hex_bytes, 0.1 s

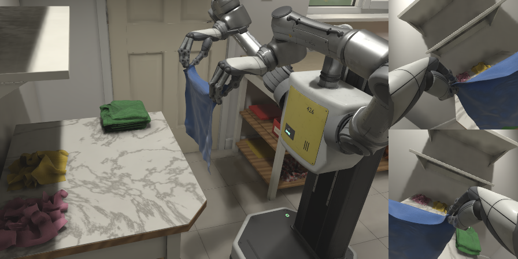R 2 356 1082, -32 87 -36, -89 -41 -18, 0, tips 18 45 133, 25 60 136, 6 62 136, -11 54 132. L 80 367 853, -43 90 -6, 85 42 31, 0, tips 18 -46 133, 26 -57 136, 6 -56 135, -11 -51 132. Base. Camera 1457, 2 49 87, 100 -5 0

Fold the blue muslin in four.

7E27BF85181F7FA7F2FFF8008008008008008008008008008008008007F884A8527EA803806FFF800800800800800800800800800800800800800800800
